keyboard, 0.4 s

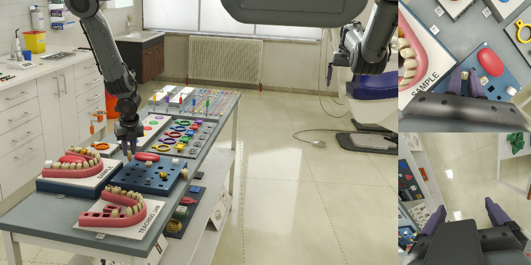R 576 385 1543, 0 100 0, 97 0 -24, 94. L -240 601 1329, -8 96 26, 92 -3 39, 20. Base. Camera 690, 1 37 93, 100 -3 0

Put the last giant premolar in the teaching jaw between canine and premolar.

L> d10 r3 s96 k2 q21 j1 x3
